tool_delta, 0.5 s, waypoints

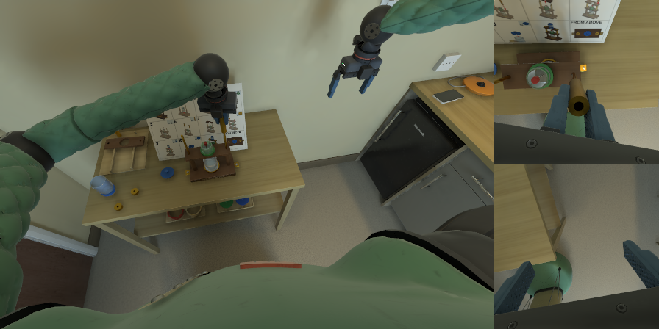R 348 467 607, 0 100 0, 98 0 19, 110. L -86 510 513, 2 98 20, 100 0 -7, 19. Base. Camera 806, 0 84 55, 100 0 0

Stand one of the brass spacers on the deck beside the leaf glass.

L490500549500500500481 B500500500
